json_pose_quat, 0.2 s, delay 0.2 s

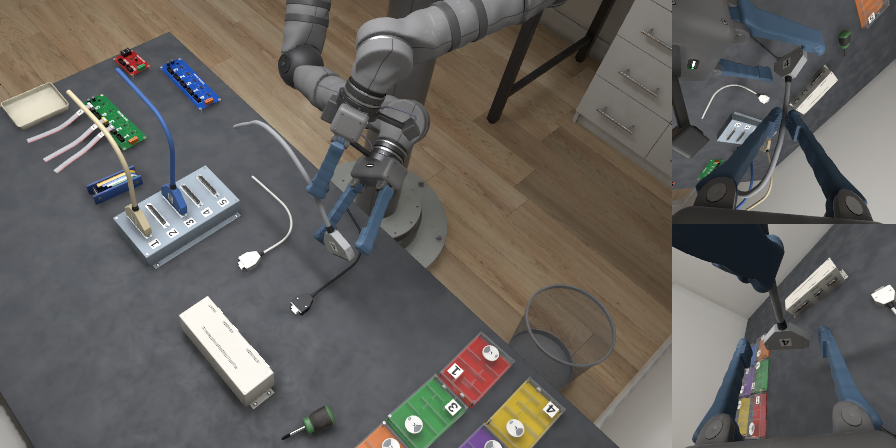R 731 -116 155, 87 -34 -35, -49 -60 -63, 105. L 692 -168 246, 36 -29 -88, 90 -14 42, 8. Camera 1351 -134 1073, -58 0 -82, -11 99 8
{"right": {"position": [0.731, -0.116, 0.155], "rotation": [0.103, -0.698, 0.436, -0.559], "gripper": 0.105}, "left": {"position": [0.692, -0.168, 0.246], "rotation": [0.236, 0.752, 0.613, 0.050], "gripper": 0.008}}

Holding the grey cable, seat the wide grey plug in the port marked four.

{"right": {"position": [0.743, -0.121, 0.150], "rotation": [0.104, -0.699, 0.436, -0.558]}, "left": {"gripper": 0.000}}
